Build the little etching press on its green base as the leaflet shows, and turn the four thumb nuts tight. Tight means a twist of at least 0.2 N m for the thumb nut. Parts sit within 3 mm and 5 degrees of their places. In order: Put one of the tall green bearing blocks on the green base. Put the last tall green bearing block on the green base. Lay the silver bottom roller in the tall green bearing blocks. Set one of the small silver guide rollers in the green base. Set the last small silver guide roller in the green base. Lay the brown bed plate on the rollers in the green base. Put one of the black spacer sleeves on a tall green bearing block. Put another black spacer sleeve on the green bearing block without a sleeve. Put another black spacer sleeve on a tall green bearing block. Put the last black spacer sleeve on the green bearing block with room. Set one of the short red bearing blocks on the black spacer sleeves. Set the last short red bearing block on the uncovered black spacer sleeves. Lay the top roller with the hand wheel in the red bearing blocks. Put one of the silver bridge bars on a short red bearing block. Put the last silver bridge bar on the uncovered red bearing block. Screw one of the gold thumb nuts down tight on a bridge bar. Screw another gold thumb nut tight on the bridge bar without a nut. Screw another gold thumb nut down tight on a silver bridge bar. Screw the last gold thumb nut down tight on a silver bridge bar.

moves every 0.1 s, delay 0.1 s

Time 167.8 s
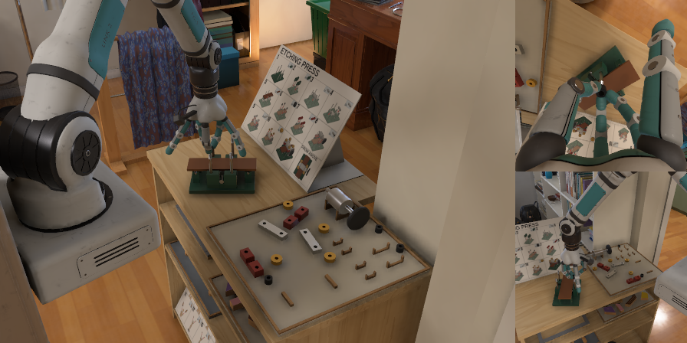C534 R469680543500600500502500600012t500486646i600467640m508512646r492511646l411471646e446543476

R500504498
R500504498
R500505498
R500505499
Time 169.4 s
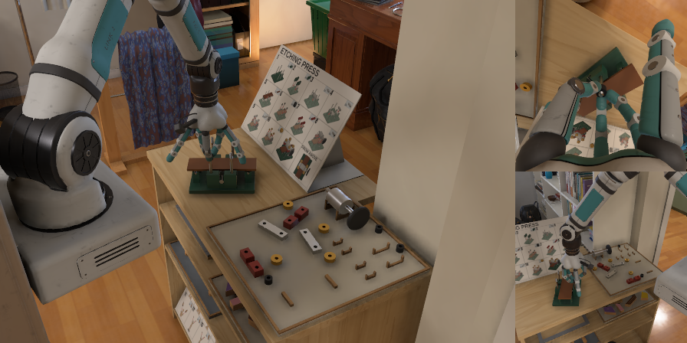C534 R468685543500600500502500600012t500487646i600467640m509512647r492511646l411471646e447546478

R500501498
R500503498
R500504498m491486490r506490493
R500504498
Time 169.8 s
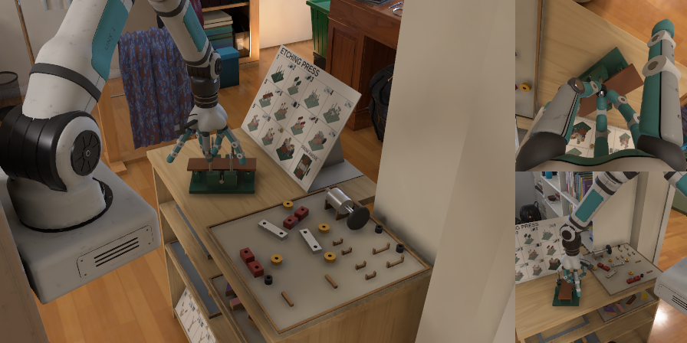C534 R469686543500600500502500600012t500487646i600467640m509512647r493511646l411471646e447547479

R500504498
R500504499
R500504499
R500504499
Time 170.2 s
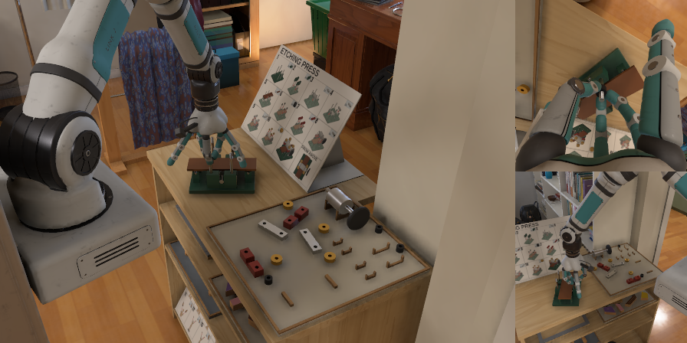C534 R469688543500600500502500600012t500487646i600467640m509512646r492511646l411471646e448548480

R500504498
R500504498
R500504498
R500504499
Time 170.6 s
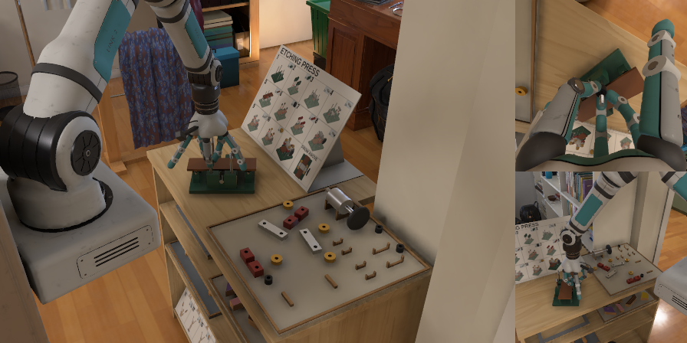C534 R469690543500600500502500600012t500487646i600467640m509512646r492511646l411471646e448549481

R500504499
R500504499
R499504498
R499505498
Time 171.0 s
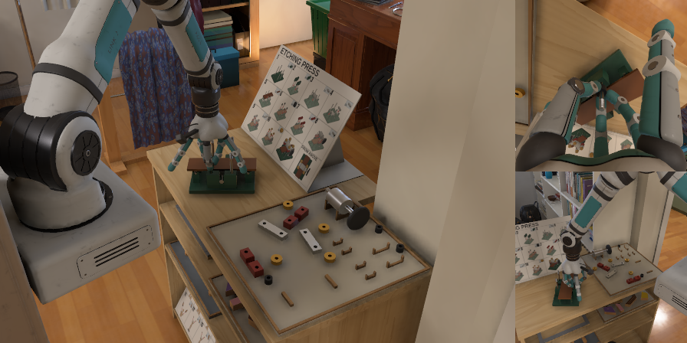C534 R469693543500600500502500600012t500487646i600467640m509512646r492511646l411471646e448551482

R500505499t501515491m492487491r508491494
R500504499
R500502499
hold
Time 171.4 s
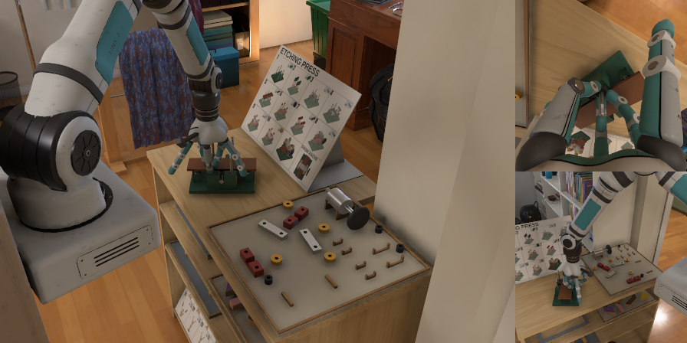C534 R469695543500600500502500600012t500487646i600467640m509512646r492511646l411471646e449552483

hold
R500499499
hold
Rt501515490
hold
Rt501508496m496493496r504495497
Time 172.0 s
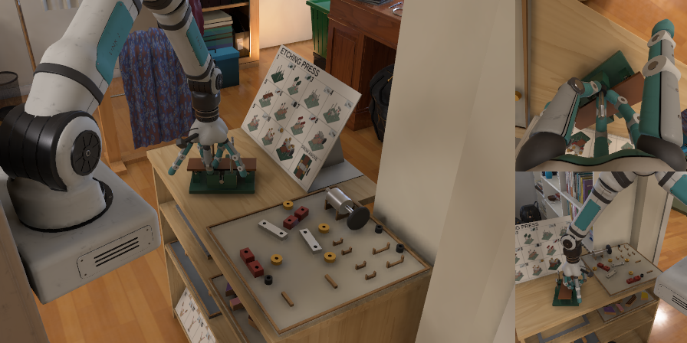C534 R469695543500600500502500600012t500487646i600467640m509512646r492511646l411471646e449552483

Rt500500501m500499500r500499500
Rt500499500m500501500r500501500
Rm500501500r500501500
Rt500500499m500501499r500501499
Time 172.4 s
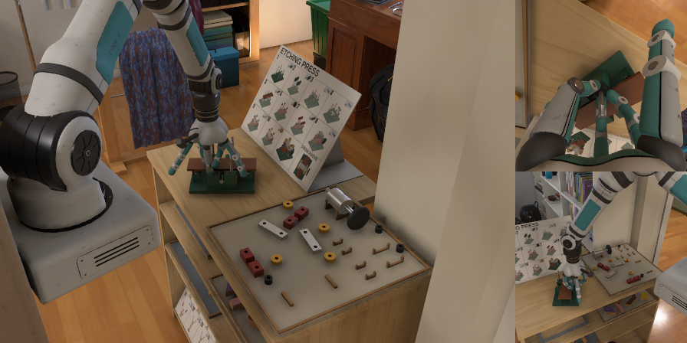C534 R469695543500600500502500600016t500484647i600467640m510513647r491513647l411471646e449552483

Rt500499499m501501499r499501499
Rt500495499i501500499m503504499r497504499l498499499
Rt500493500i506498495m504505500r496505500l487496493
Rt500495501i505498496m503503501l485495491
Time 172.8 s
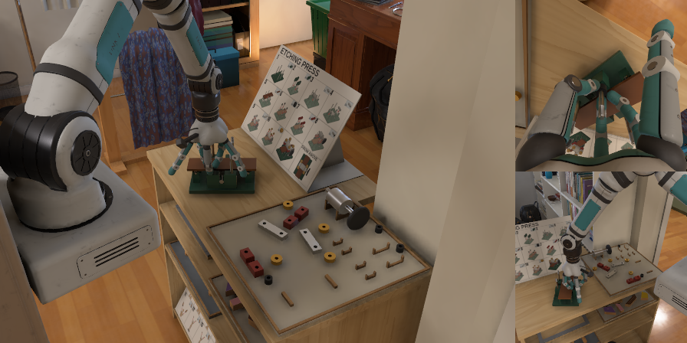C534 R469695543500600500502500600023t500480646i599468640m512516646r489515646l408470644e449552483

Ri512496490m501501501r498502501l486495491
Rl489496491
R500498498l490497492
R500494498i505499496l492498494
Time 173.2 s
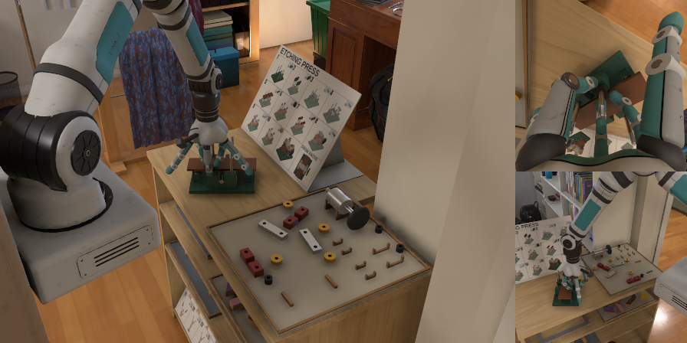C534 R469695543500600500502500600028t500478647i607465635m513518647r487518647l394465635e449552483

R500488499i504499497
R500478499i504499496
R500466498i504499496
R502463494500501500500l498499498
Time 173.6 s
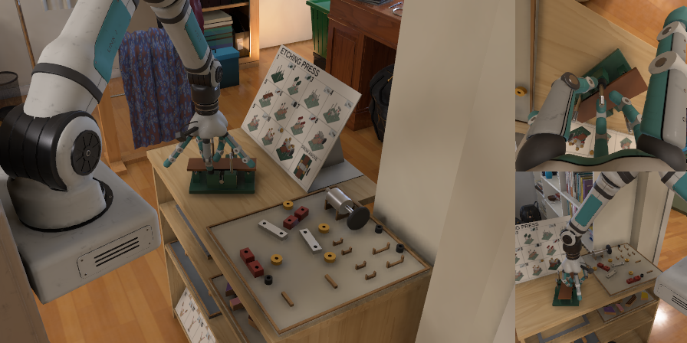C534 R469689543500600500502500600027t500478647i609465633m513517647r487518647l389464631e448549480

R506471486500503500500i502499498l498499498
R511483472500508500500
R517492460500515500500
R521499451500522500500i504499496
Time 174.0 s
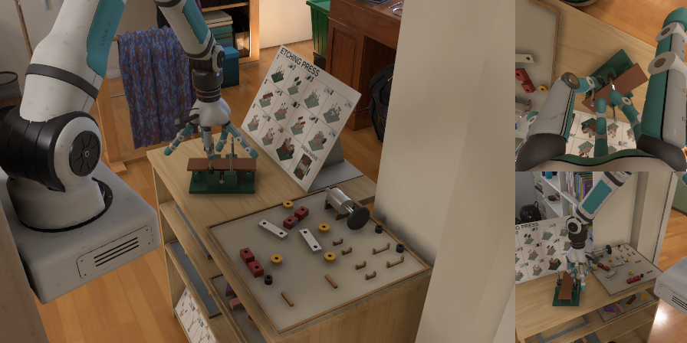C534 R472678535500600501511499599027t500478647i609465633m513517647r487518647l387463629e447540472

R522504448500526500500
R522506447499528500500
R522506447499528500500i502499498
R522506447500528500500
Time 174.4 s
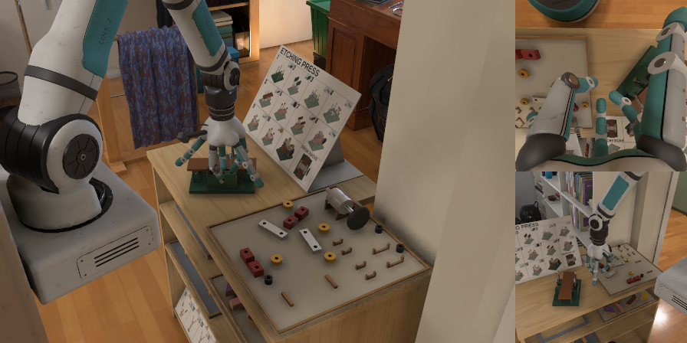C534 R483681510500600500552500585027t500478647i609465633m513517647r487517647l387463629e454533461

R522506447500528500500
R522507447499528500500i504499496
R522507448499528500500
R522507448500528499500
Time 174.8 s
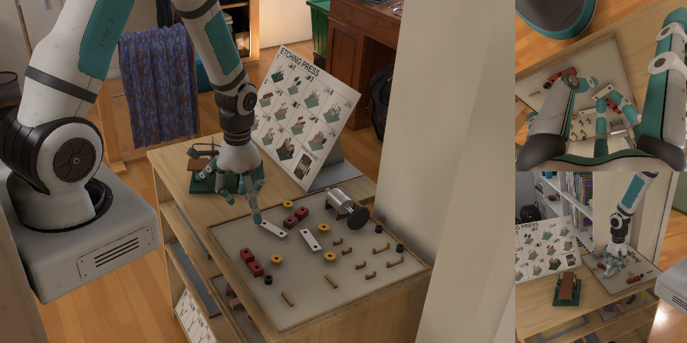C534 R491683491500600500579500561027t500478647i609465633m513517647r487517647l387463629e459531454

R522506447500528499500
R522507447499528500500
R523509448499527500500
R521513452499522500500
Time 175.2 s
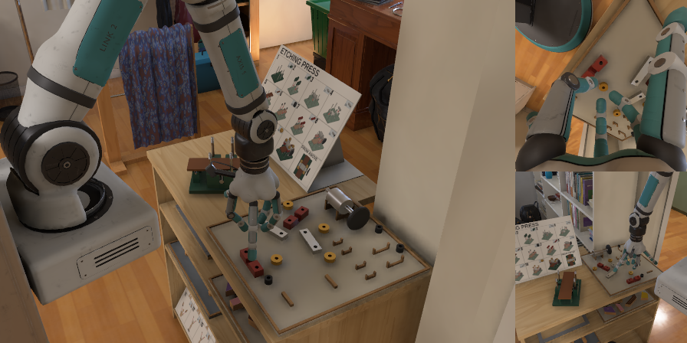C534 R502687466500600500598500518027t500478647i609465633m513517647r487517647l387463629e469531443

R517518459500515499500
R511522472500508499500
R505523487
R501518496
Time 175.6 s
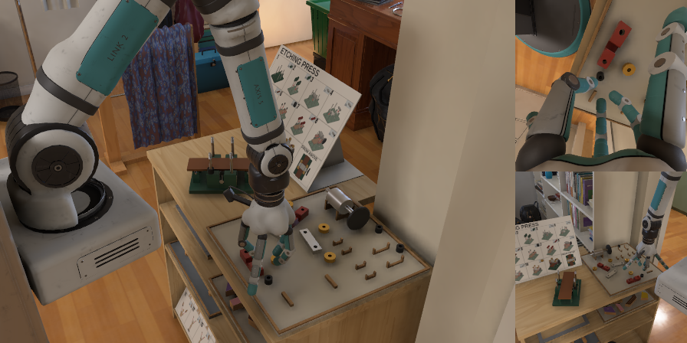C534 R507695454500600501600500503027t500478647i609465633m513517647r487517647l387463629e477535439

R499509499
hold
hold
hold
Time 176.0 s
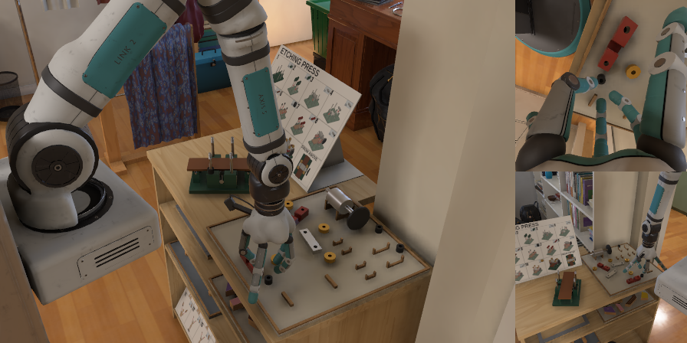C534 R507699454500600500600500504027t500478647i609465633m513517647r487517647l387463629e480538440

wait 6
R500500500
hold
hold
hold
R499503499
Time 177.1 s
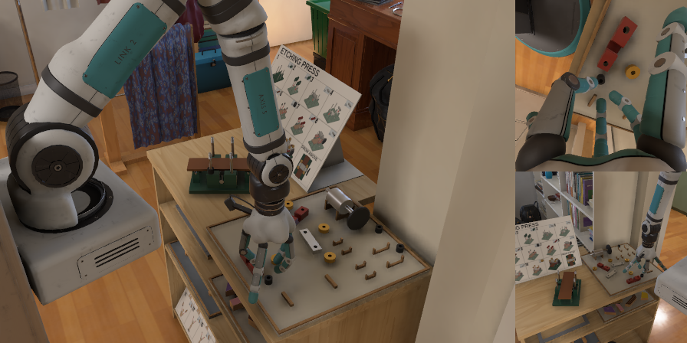C534 R507699454500600500600500504027t500478647i609465633m513517647r487517647l387463629e481539441

R499508499
R499515500
R500519500
R500518499
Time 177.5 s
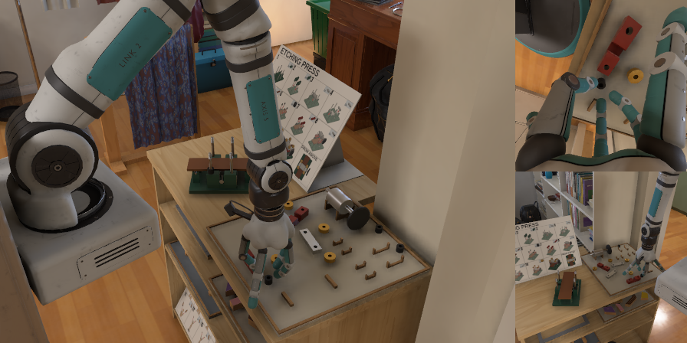C534 R507705454500600500600500504027t500478647i609465633m513517647r487517647l387463629e485543443

R499514499
R499507499
hold
hold
